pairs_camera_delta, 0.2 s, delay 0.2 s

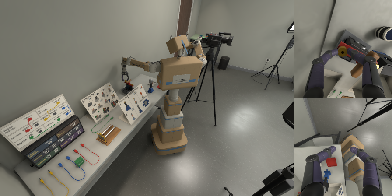R 485 -481 2039, 1 78 63, 77 40 -50, 38, tips 0 -28 146, 0 27 146. L -299 -246 1944, 0 78 63, 99 6 -8, 19, tips 0 17 145, 0 -18 146. Base. Camera 2033, 0 -78 -63

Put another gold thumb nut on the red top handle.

R: position x=+0 y=+0 z=+0 rotation rx=+0.1 ry=+0.0 rz=-0.1 grip=+1 thumb thumb_x=+0 thumb_y=+0 thumb_z=+0 index index_x=+0 index_y=+0 index_z=+0 | L: position x=+0 y=+4 z=+3 rotation rx=+0.0 ry=+0.1 rz=+0.0 grip=-15 thumb thumb_x=+0 thumb_y=-31 thumb_z=-18 index index_x=+0 index_y=+46 index_z=-31 | base forward=+0 left=+0 turn_left=+0.0
